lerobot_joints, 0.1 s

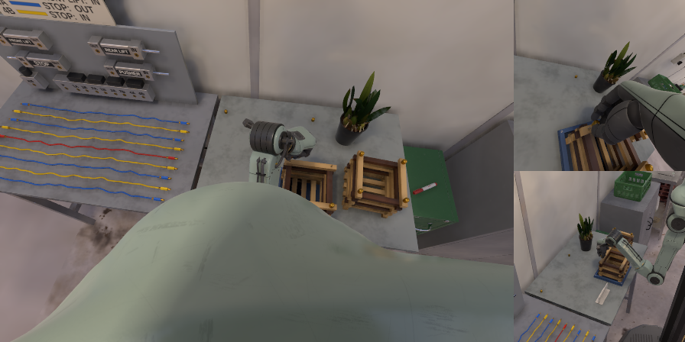R joints 17 0 132 -27 -103 34, 455 -198 198, 0 0 -100, 44 -90 0, 3, tips 19 45 148, 31 70 151, 8 65 149, -14 51 68. Torso joints 779. Base. Camera 90 -11 878, 43 -8 -90, -19 -98 0
{"j1.pos": 17.4, "j2.pos": 0.4, "j3.pos": 131.8, "j4.pos": -26.9, "j5.pos": -103.2, "j6.pos": 33.6, "grip.pos": 3, "thumb_x.pos": 18.8, "thumb_y.pos": 45.3, "thumb_z.pos": 148.3, "index_x.pos": 31.3, "index_y.pos": 69.7, "index_z.pos": 150.6, "middle_x.pos": 7.6, "middle_y.pos": 65.3, "middle_z.pos": 149.1, "ring_x.pos": -13.6, "ring_y.pos": 50.9, "ring_z.pos": 67.9, "t1.pos": 778.8, "forward.pos": 0.0, "left.pos": 0.0, "turn_left.pos": 0.0}

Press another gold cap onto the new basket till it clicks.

{"j1.pos": 17.4, "j2.pos": 0.3, "j3.pos": 131.4, "j4.pos": -26.9, "j5.pos": -103.3, "j6.pos": 33.7, "grip.pos": 0, "thumb_x.pos": 20.5, "thumb_y.pos": 55.4, "thumb_z.pos": 145.3, "index_x.pos": 29.5, "index_y.pos": 61.8, "index_z.pos": 148.1, "middle_x.pos": 7.4, "middle_y.pos": 63.1, "middle_z.pos": 147.8, "ring_x.pos": -13.6, "ring_y.pos": 50.5, "ring_z.pos": 68.7, "t1.pos": 778.8, "forward.pos": 0.0, "left.pos": 0.0, "turn_left.pos": 0.0}
